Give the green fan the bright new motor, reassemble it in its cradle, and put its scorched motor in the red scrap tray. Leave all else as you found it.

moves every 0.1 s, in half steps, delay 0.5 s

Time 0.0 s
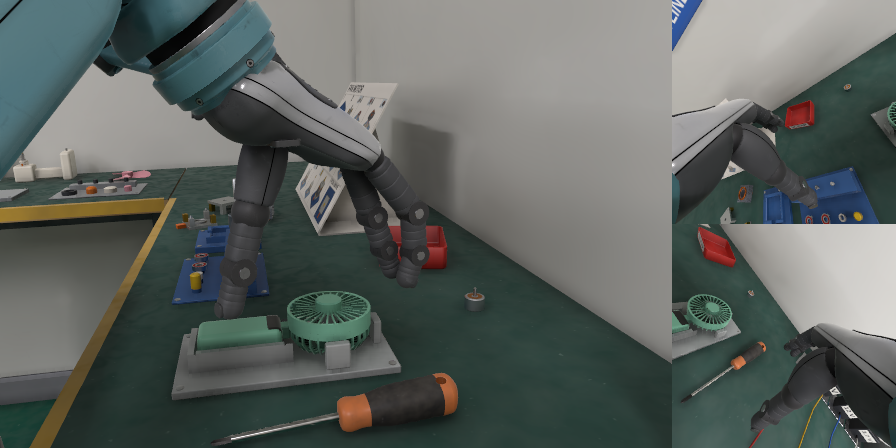C514 R497530331500600500589500546096t515488623i521606624m504606625e446524268 L471508426500600500411500454096t515512623i521394624m504394625e408471475

hold
B501501495
B505505481
B509509464
B513513449
B516515440
B517515437
B515514440
B512512450
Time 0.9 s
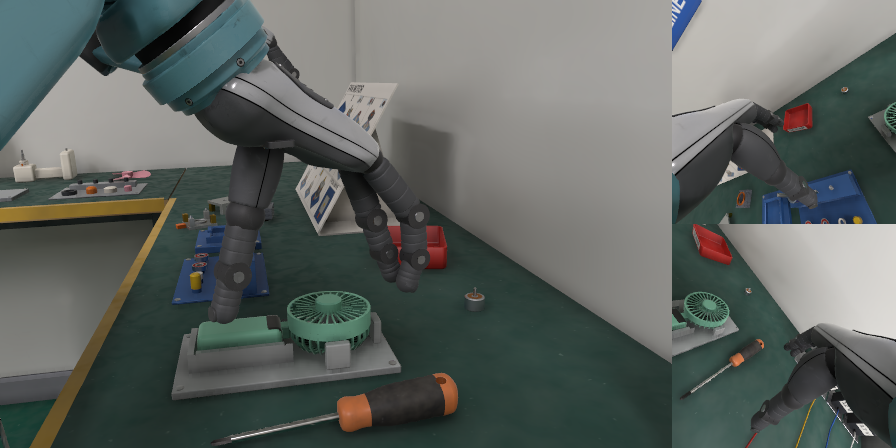C514 R496530328500600500590500543096t515488623i521606624m504606625e445524267 L474507424500600500410500457096t515512623i521394624m504394625e411471476

B509509465
B505505483
hold
hold
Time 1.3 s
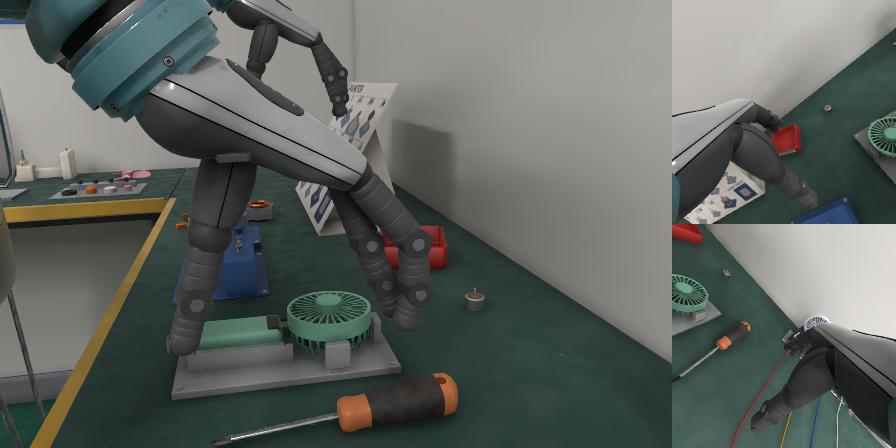C514 R493530315500600500597500524096t515488623i521606624m504606625e429524265 L491508413500600500403500476096t515512623i521394624m504394625e441471476

hold
hold
hold
hold
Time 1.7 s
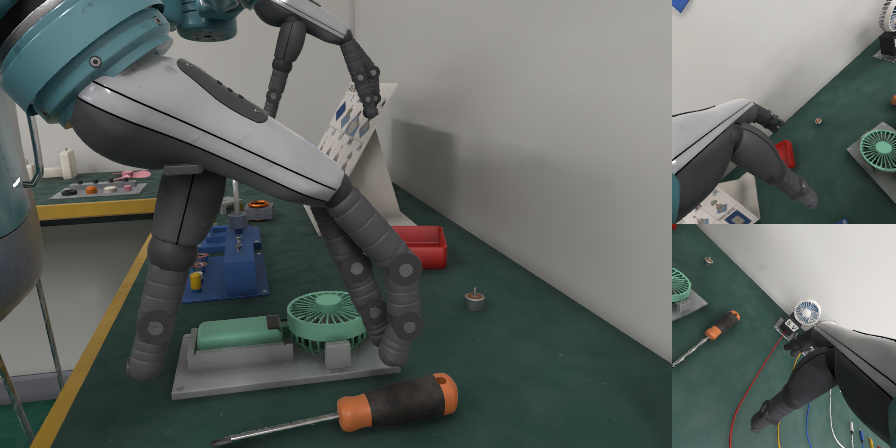C514 R491530311500600500599500517096t515488623i521606624m504606625e424524266 L496508409500600500401500483096t515512623i521394624m504394625e451471475

hold
hold
Li501500500
Li502500500m501500500
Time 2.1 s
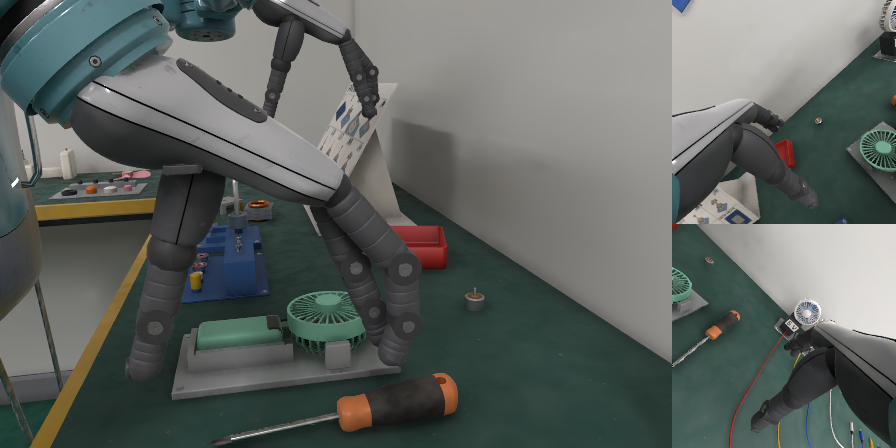C514 R491530311500600500598500517096t515488623i521606624m504606625e424524265 L495508409500600500401500483096t515512623i521394624m504394625e450471475

Lm502500500
Li502500500
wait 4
Rt509505502i500504498m500501500
Rt540530500i501512494m500511498
Rt559560485i504528483m500527493
Rt550585465i505536474m500535486
Rt509590452i505530475m500531483
Rt484564463i503515486
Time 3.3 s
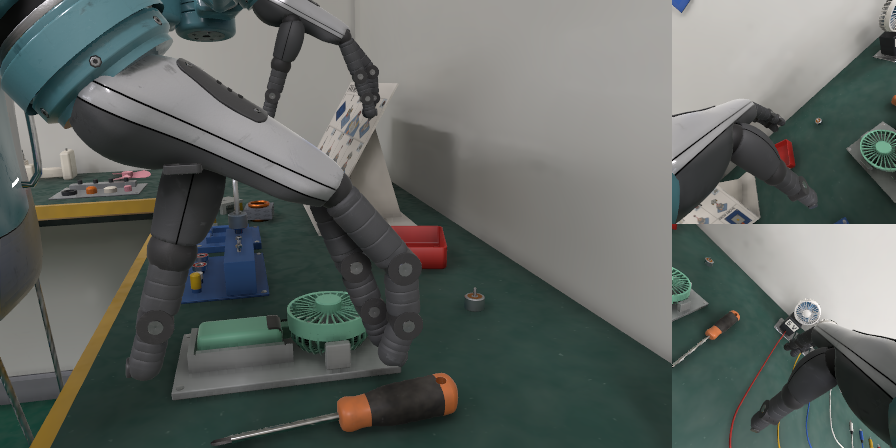C514 R491530311500600500599500517096t515488623i521606624m504606625e424524265 L495508409500600500401500483096t515512623i524395624m506394625e450471475

Rt482530482i501505494m500509492
Rt487509497i498496504m500500499
Rt495492507i492472521m500474515
Rt490478512i490440528m500421512
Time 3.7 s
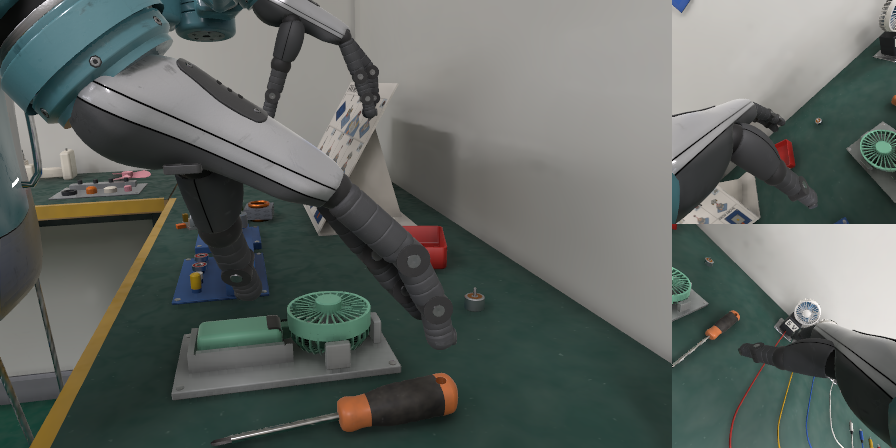C514 R491530311500600500599500517066t580554603i525634607m504637616e424524266 L495508409500600500401500483096t515512623i524395624m506394625e450471475

Rt481463511i494421518m501404480
Rt469455500i498435505m502425454
Rt473464494i501463497m502467456
Ri500488497m501492479
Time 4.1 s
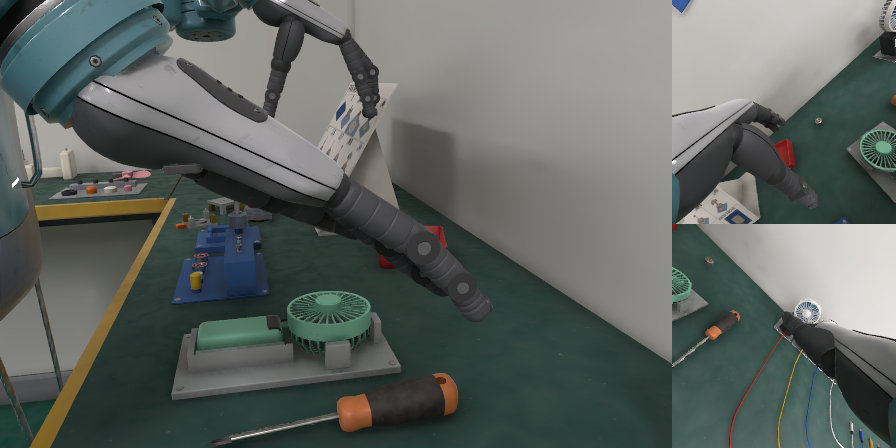C514 R491530311500600500599500517027t561600576i525638604m504647607e424524266 L495508409500600500401500483096t515512623i524395624m506394625e450471475

Rt490489498i499499500m501498493
Rt496497498i499500500
R505506512501496498500t497497498i500497499m500500498 L500508492500510500500
R513514527504490495500 L500520484500522500500
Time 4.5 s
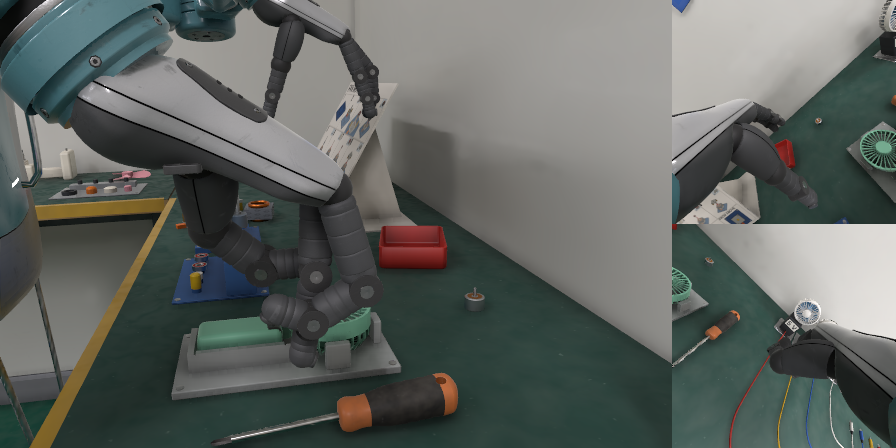C514 R491530311500600500599500517000t536562587i517557627m505547588e424524266 L495508409500600500401500483096t515512623i524395624m506394625e450471475

R513524549507482490500 L500530477500532500500
R507530573510476486500i500498500 L501534473500536500500
R497530586511472484500i500498500 L502534471500536500500
R487528592511470482500i500499500 L502534471498536499500
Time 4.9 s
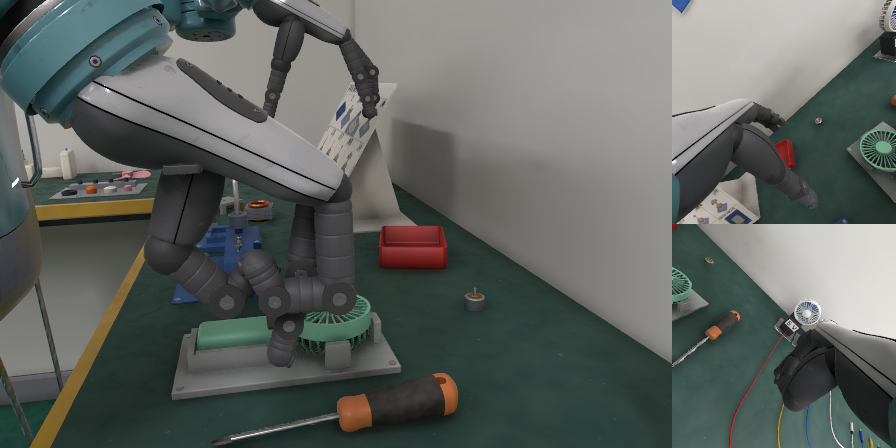C514 R491530311500600500598500518000t523545582i516552626m506543575e424524266 L495508409500600500401500484096t515512623i524395624m506394625e450471475

R478526592511468482500 L501534473498536499500
R473520590511468482500 L501532473500536500500
R467516588511470482500 L499532473500536500500
R465514586511470484500 L502534471500536500500e501508498
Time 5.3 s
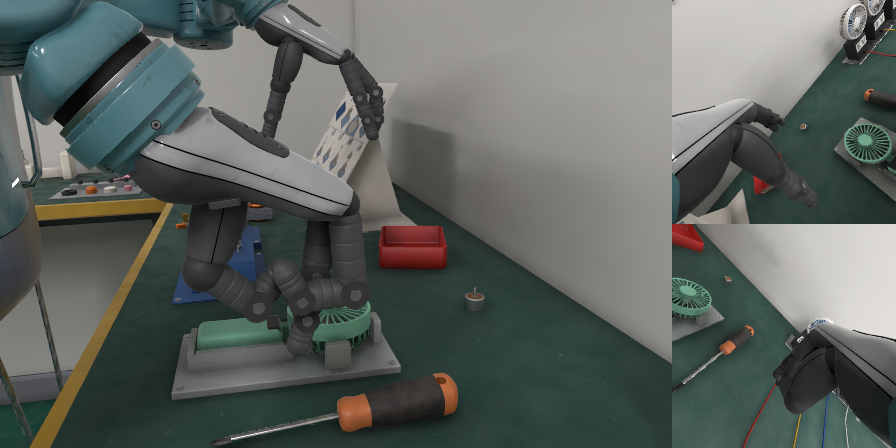C514 R493535323507600506595491531000t521544580i517549625m506544574e422526269 L495514404500600500400500507096t515512623i524395624m506394625e449475475

R467514586513468485500 L502534471498536499500
R476518587513468483500 L501534473498536499500
R482522586513470483500 L501534473500536500500
R484522585511472484500 L499534473500536500500
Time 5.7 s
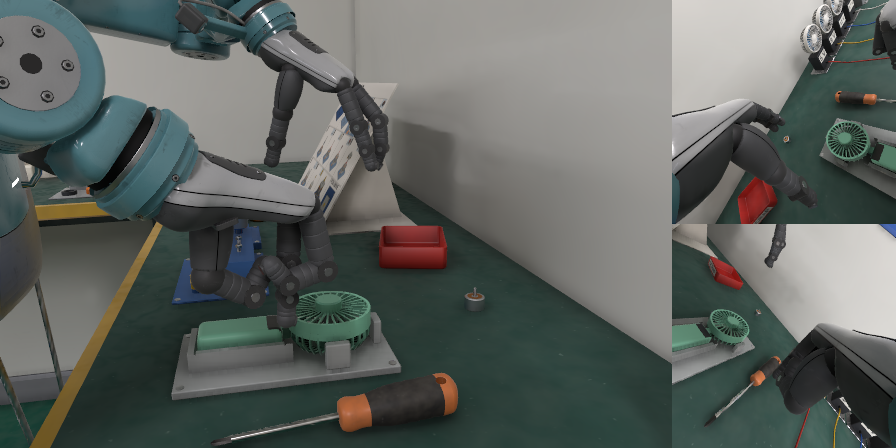C514 R489540343518597516583477550000t521544580i517548625m506544574e417530274 L496521398500600500406500533096t515512623i524395624m506394625e448479475

R488520571510476488500 L502532471498534499500
R492516552507480490500 L501532473498534499500
R496510530504488493500 L501534473500536500500
L502534471500536500500
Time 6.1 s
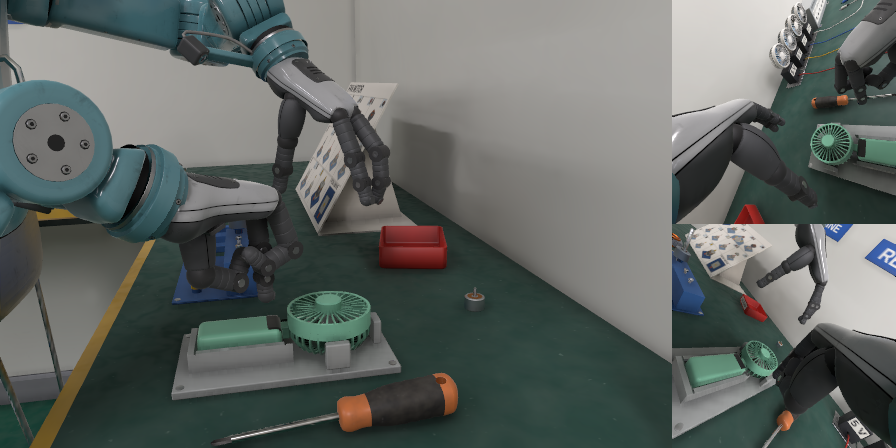C514 R483544364525592530564461566000t521544580i517548624m506544574e414534280 L496529391500600500420500560096t515512623i524395624m506394625e449482474

L501532473500534500500
L500530477500532500500
L500520484500522500500
hold
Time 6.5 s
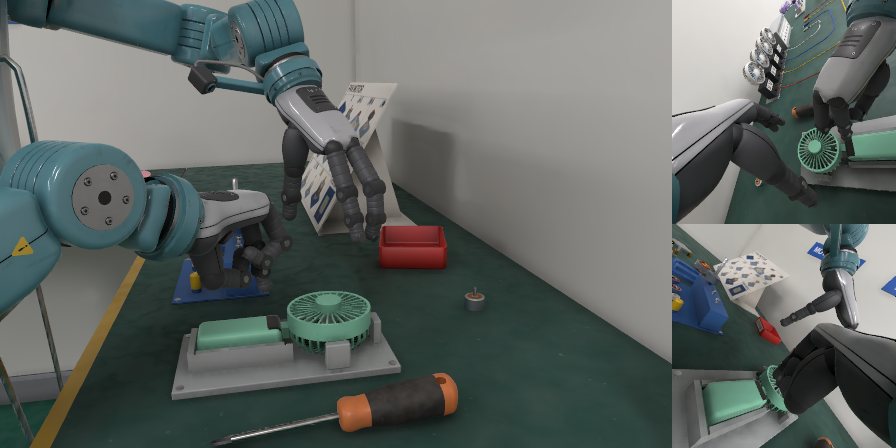C514 R481547376527589538551454572000t521544580i517548624m506544574e416535283 L496536386500600500435500576096t515512623i524395624m506394625e450484471

hold
hold
R499512496500498500500
R498524493
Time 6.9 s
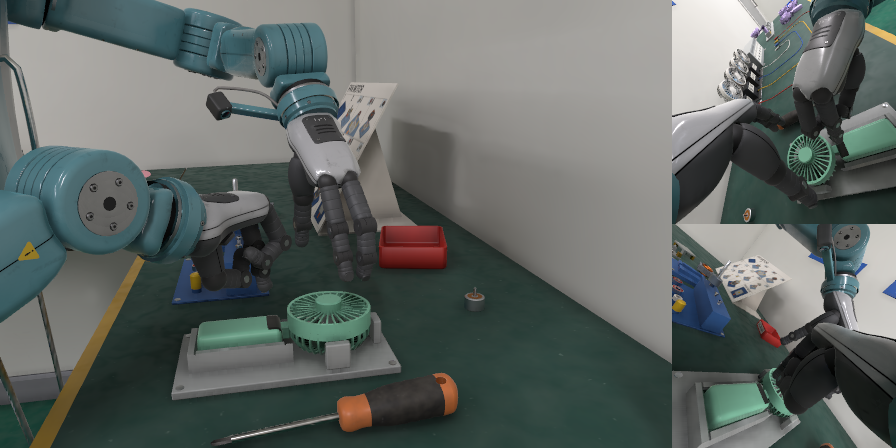C514 R481548377527588538550453573000t521544580i517548624m506544574e417535283 L496542381500600500455500589096t515512623i524395624m506394625e452486466

R498532493499498502500
R499532498
R500526500
R498522499 L500502500t500498501i500501501m500502500
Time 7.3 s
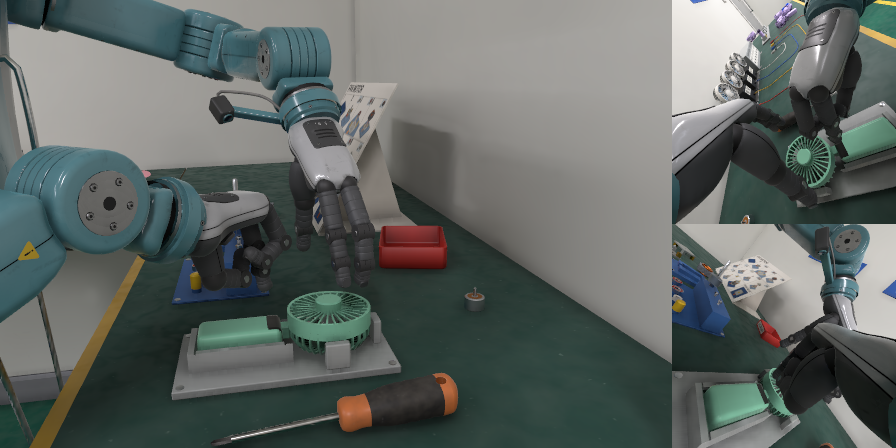C514 R481548377527588538550453572000t521544580i517548624m506544574e417535283 L496542380500600500457500590096t515512623i524395624m506394625e453487465

R499520498 L500508500t500496501i500504501
R499518498 L501518498t500498501i500501501e501502496
R499522498500500500500 L501522496
R499528498 L501522496501502498500t500501500
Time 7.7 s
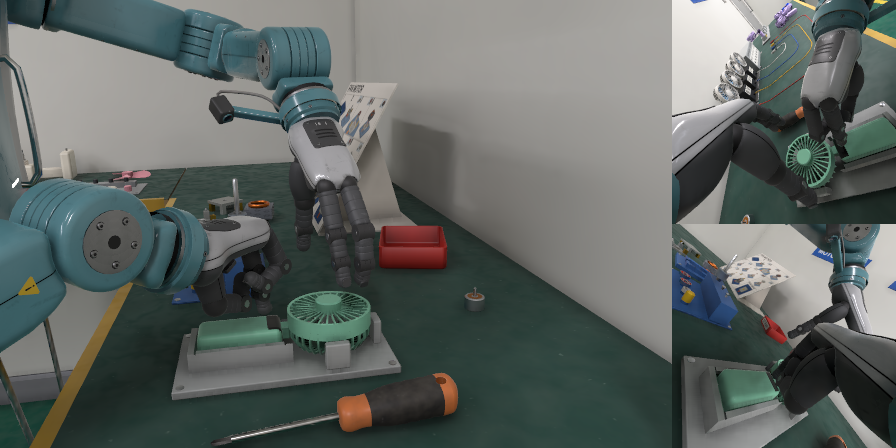C514 R481554376526589539550454573000t521544580i517548624m506544574e416534281 L496542380500600500457500590096t515512623i524395624m506394625e453487465

R499534498 L501522498
R499538498 L502522499500500500500
R501540498
R501540498 L504506501
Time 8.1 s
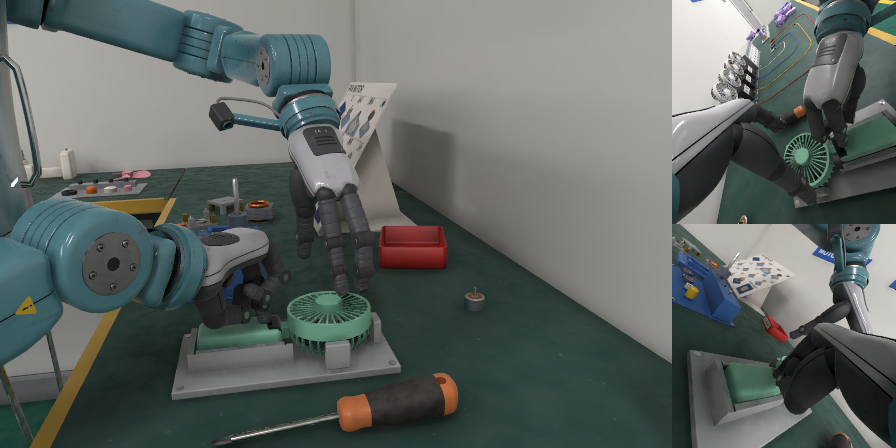C514 R480556375527588540549452573000t521544580i517548625m506544574e415534280 L496545380500600500457500590096t515509624i524398626m506395625e453487465

Ri501496499
hold
Ri501495498
hold
